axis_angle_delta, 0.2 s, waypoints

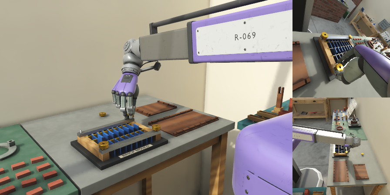R 661 81 55, 0 0 -100, -69 72 0, 22, tips 15 29 122, 24 66 123, 6 65 123, -9 31 78, -18 32 70. Base. Camera -57 437 337, 83 -49 -27, -51 -86 -1

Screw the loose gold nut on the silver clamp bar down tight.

position: 0.0 0.0 0.0; rotation: 0.28 0.72 0.64 0.5; gripper: 1.8; thumb: 0.0 0.2 0.0; index: 0.0 -0.2 0.0; middle: 0.0 0.0 0.0; ring: 0.0 0.0 0.0; little: 0.0 0.0 0.0
base: 0.0 0.0 0.0
